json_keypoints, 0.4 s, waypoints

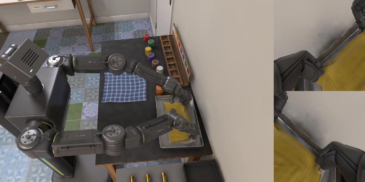R 749 -81 34, 4 0 -100, 100 -1 4, 0, tips 16 42 101, 19 51 108, 3 44 103, -11 40 102, -24 41 92. L 751 101 36, 3 0 -100, -100 1 -3, 0, tips 14 -35 102, 19 -45 106, 3 -40 105, -11 -39 103, -23 -39 91. Base. Camera 501 -534 998, -2 62 -79, 100 -3 -5
{"right": {"points": [744.5, -81.4, 153.9, 738.7, -81.4, 33.7, 758.7, -81.6, 34.4], "thumb": [16.5, 42.1, 100.9], "index": [18.7, 50.5, 107.6], "middle": [3.5, 43.6, 103.4], "ring": [-10.7, 39.7, 102.4], "little": [-23.5, 41.4, 91.5]}, "left": {"points": [746.6, 100.6, 155.7, 740.8, 100.8, 35.5, 760.8, 100.5, 36.2], "thumb": [14.4, -34.9, 101.7], "index": [18.8, -44.6, 106.3], "middle": [3.2, -39.5, 105.1], "ring": [-10.8, -38.5, 102.6], "little": [-22.8, -39.4, 91.2]}, "base": [0.0, 0.0, 0.000]}

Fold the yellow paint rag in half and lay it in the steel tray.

{"right": {"points": [745.4, -80.9, 153.8, 740.1, -80.9, 33.5, 760.1, -81.1, 34.2], "thumb": [18.6, 70.4, 80.2], "index": [15.0, 19.0, 92.3], "middle": [3.8, 37.1, 99.5], "ring": [-10.6, 39.6, 102.4], "little": [-23.4, 41.4, 91.5]}, "left": {"points": [747.7, 100.4, 154.8, 742.3, 100.6, 34.5, 762.3, 100.3, 35.2], "thumb": [18.3, -66.5, 81.5], "index": [14.1, -16.1, 89.9], "middle": [4.3, -27.6, 97.8], "ring": [-10.8, -38.4, 102.6]}, "base": [0.0, -0.1, 0.000]}
